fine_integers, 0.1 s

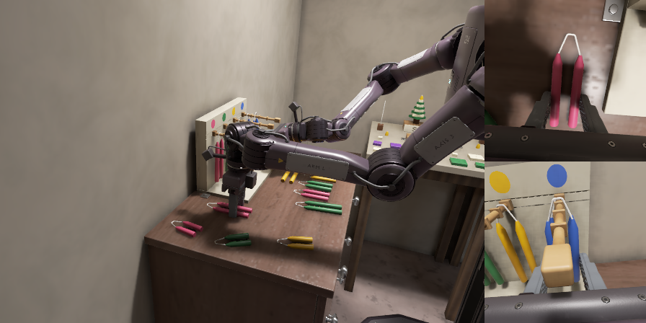R 662 -114 108, 97 0 -25, 0 -100 -1, 39. L 602 208 14, 4 0 -100, 1 -100 0, 40. Base. Camera 301 953 501, 33 -86 -40, -93 -37 3
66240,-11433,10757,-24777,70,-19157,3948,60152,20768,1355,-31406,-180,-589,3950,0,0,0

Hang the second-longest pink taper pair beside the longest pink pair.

66262,-11432,10162,-24782,70,-19160,40,60156,20765,1351,-31412,-153,-601,50,0,1,5
